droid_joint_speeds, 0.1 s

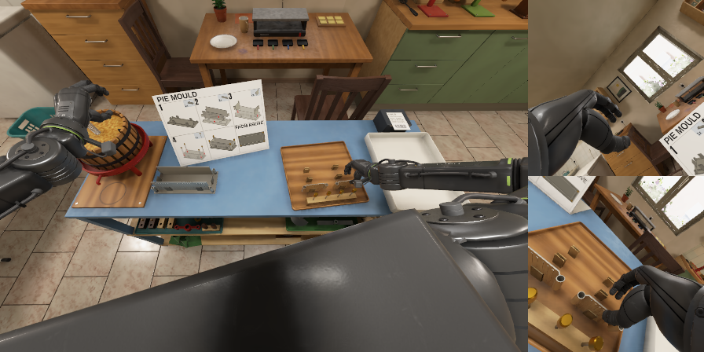R joints 26 92 -78 116 1 -30 96, 351 -428 100, 0 0 -100, 99 -16 0, 26, tips 13 20 105, 20 58 106, 5 59 105, -9 34 55, -17 33 50. L joints 76 74 -89 121 -20 -38 103, 590 258 403, 78 -13 -62, -61 11 -79, 32, tips 13 -17 105, 20 -62 106, 5 -61 105, -8 -34 55, -18 -33 50. Torso joints 853. Base. Head -16 60. Camera 116 -19 706, 47 -13 -87, -27 -96 0

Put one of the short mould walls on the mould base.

[-0.02, -0.07, -0.02, -0.08, -0.09, 0.01, 0.07, 0.69, 0.000, 0.025, 0.000, 0.000, -0.031, 0.000, 0.000, -0.024, 0.000, 0.000, 0.000, 0.000, 0.000, 0.000, 0.000, 0.00, 0.00, 0.00, 0.00, 0.00, 0.00, 0.00, 0.60, 0.000, 0.000, 0.000, 0.000, 0.000, 0.000, 0.000, 0.000, 0.000, 0.000, 0.000, 0.000, 0.000, 0.000, 0.000, 0.000, 0.000, 0.000, 0.00, 0.00, 0.00]
